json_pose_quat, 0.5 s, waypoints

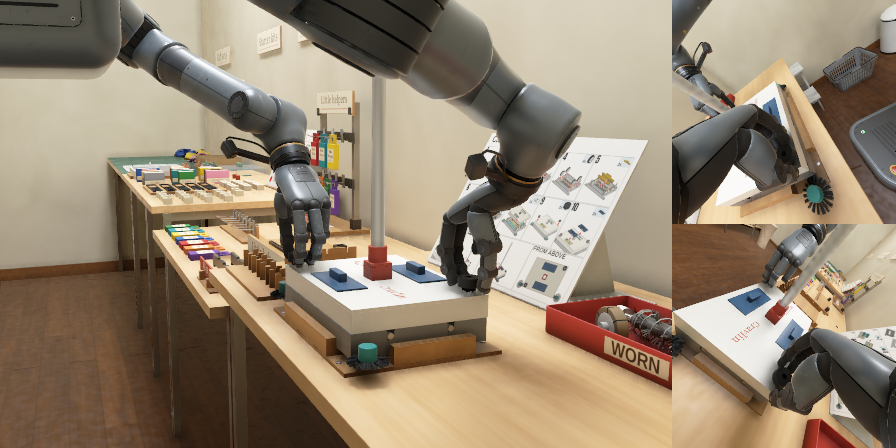R 549 -96 918, 1 -1 -100, -10 99 -1, 37, tips 17 20 123, 26 73 125, 6 73 125, -13 39 64. L 385 135 919, -2 1 -100, -14 99 2, 36, tips 17 -21 123, 26 -73 125, 6 -73 124, -13 -40 64. Base. Camera 84 -846 1130, 34 92 -16, 94 -35 0
{"right": {"position": [0.549, -0.096, 0.918], "rotation": [0.007, -0.051, 0.999, -0.007], "gripper": 0.037, "thumb": [0.017, 0.020, 0.123], "index": [0.026, 0.073, 0.125], "middle": [0.006, 0.073, 0.125], "ring": [-0.013, 0.039, 0.064]}, "left": {"position": [0.385, 0.135, 0.919], "rotation": [0.009, 0.069, -0.998, -0.008], "gripper": 0.036, "thumb": [0.017, -0.021, 0.123], "index": [0.026, -0.073, 0.125], "middle": [0.006, -0.073, 0.124], "ring": [-0.013, -0.040, 0.064]}, "base": [0.000, 0.000, 0.000]}

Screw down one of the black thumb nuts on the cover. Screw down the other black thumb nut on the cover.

{"right": {"position": [0.549, -0.094, 0.920], "rotation": [0.000, -0.397, 0.918, -0.005], "gripper": 0.022, "thumb": [0.017, 0.028, 0.123], "index": [0.025, 0.064, 0.125], "middle": [0.006, 0.065, 0.125], "ring": [-0.013, 0.040, 0.067]}, "left": {"position": [0.385, 0.134, 0.921], "rotation": [0.001, 0.413, -0.911, -0.003], "gripper": 0.023, "thumb": [0.017, -0.027, 0.123], "index": [0.025, -0.064, 0.125], "middle": [0.006, -0.066, 0.124], "ring": [-0.013, -0.040, 0.066]}}
